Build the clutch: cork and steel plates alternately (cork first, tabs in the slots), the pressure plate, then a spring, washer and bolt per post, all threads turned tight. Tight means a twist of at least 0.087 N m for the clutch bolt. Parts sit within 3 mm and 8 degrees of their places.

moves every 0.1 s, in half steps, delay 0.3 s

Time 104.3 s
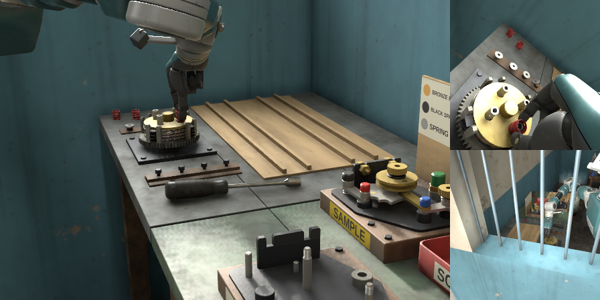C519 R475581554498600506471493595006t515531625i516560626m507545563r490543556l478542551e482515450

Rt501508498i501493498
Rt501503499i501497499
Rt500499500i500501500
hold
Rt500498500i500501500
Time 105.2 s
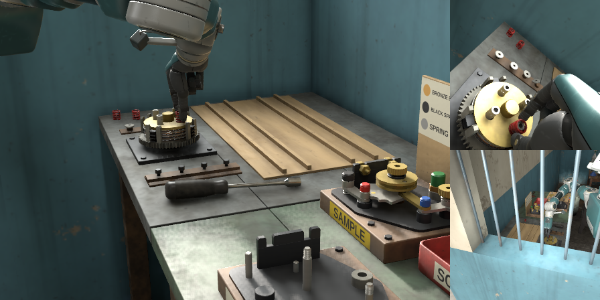C519 R475581554498600506471493595009t515529625i516562626m507545563r490543556l478542551e482515450

Rt501500500m500499505r500499504l500499503
Rm500497505r500500503l501498504
Rm499499504r500500502l500499504
R499498501l501499503
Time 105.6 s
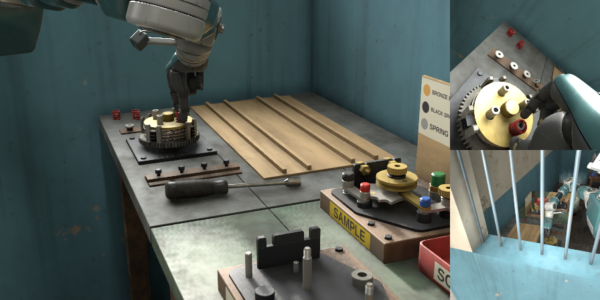C519 R475581554498600506471493595016t514525625i515568626m507544567r490540560l478541555e482515450

R501482499r500500502l500500502
R507464496m500501502r500500502
R535466482499508496500r500500502
R568486465498518491500m500501502r500500502
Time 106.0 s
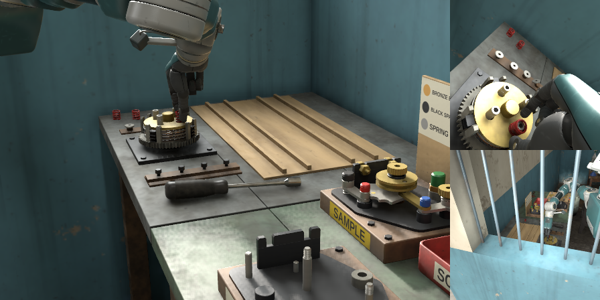C519 R475581554498600506471493595015t515525625i515569626m506542572r490540563l479539558e482515450

R589500455498528486500
R590504454497532484500
R585504456497532484500
R580506460497534484500
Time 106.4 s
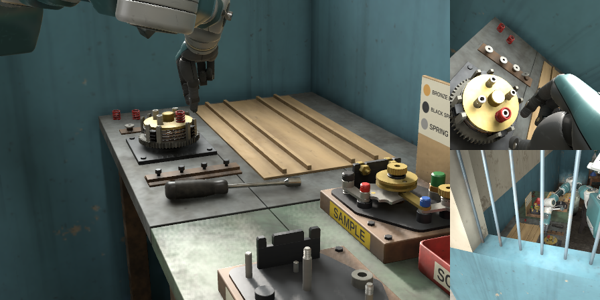C519 R486576549503600505479495598016t515526625i515569626m506543574r490540565l478539559e476512444

R576506462495534483500
R574506463495534483500
R573506464497534481500
R571506463497532481500
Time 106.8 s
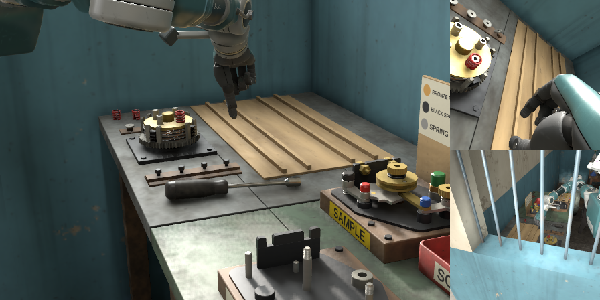C519 R505577539515599501504499600016t515526625i515569626m506543574r490540566l478539559e472511440

R571506463495532483500
R574506463495534483500
R578506465497534481500
R580506463497534481500
